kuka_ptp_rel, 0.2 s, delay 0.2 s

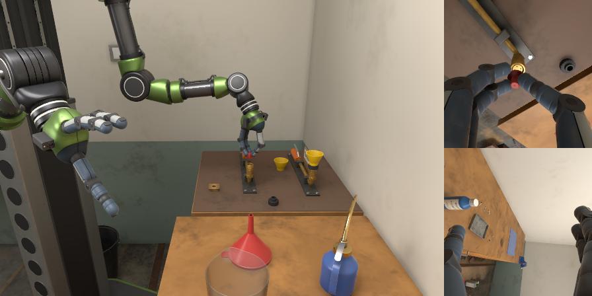R joints 19 -19 135 2 -81 -3, 486 -339 383, 93 -27 -24, 23 -7 97, 126, tips 0 -75 146, 12 74 147, -12 74 147. L joints 19 1 94 27 -67 133, 495 334 145, -1 0 -100, 92 -40 -1, 7, tips 0 9 144, 12 -17 147, -12 -13 147. Torso joints 829. Base. Camera 793 -662 582, -35 86 -38, 93 38 -1

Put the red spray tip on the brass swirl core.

R: PTP_REL {A1 0.14, A2 -0.13, A3 0.12, A4 0.10, A5 0.04, A6 -0.11}
L: PTP_REL {A1 -0.13, A2 0.16, A3 -1.60, A4 0.01, A5 1.16, A6 -0.45}
L: GRIP(0.0)
